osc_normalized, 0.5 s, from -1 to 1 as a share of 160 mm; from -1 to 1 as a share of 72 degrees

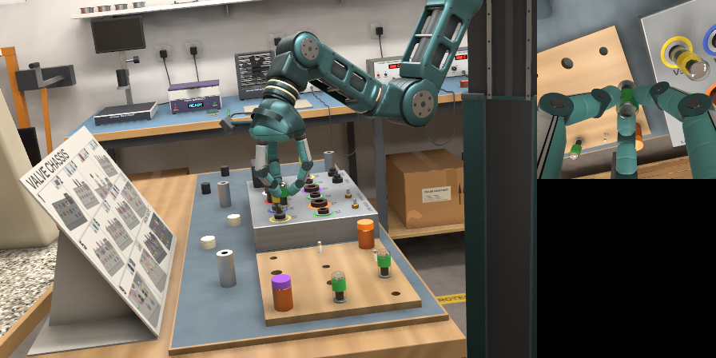R 537 -131 142, 1 -1 -100, -100 -3 -1, 15, tips 0 -15 152, 14 8 152, -14 8 152. Base. Camera 1274 640 452, -65 -71 -26, -71 69 -10

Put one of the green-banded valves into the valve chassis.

[-0.586, -0.021, -0.050, 0.000, 0.001, 0.011, 1.00, 0.000, 0.000, 0.000, 0.000, 0.000, 0.000, 0.000, 0.000, 0.000, 0.000, 0.000, 0.000]
